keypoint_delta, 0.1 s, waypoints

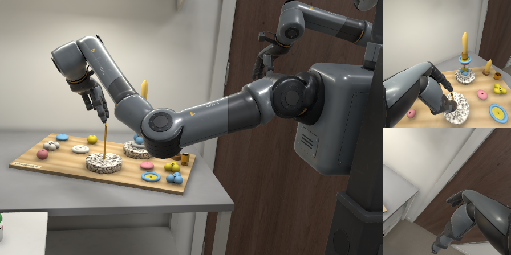R 272 291 1482, 0 100 0, -23 0 97, 96, tips 17 -13 122, 29 106 123, 6 107 125, -18 107 121. L -215 403 1275, 42 91 1, 14 -5 -99, 18, tips 17 -13 123, 24 -50 125, 6 -44 74, -13 -40 67. Base. Camera 1382, 3 31 95, 99 -11 0

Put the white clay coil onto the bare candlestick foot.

R500499500t500500500 L499499501500501507502500492t500492500i500499500m500500500r500500500 B500500500
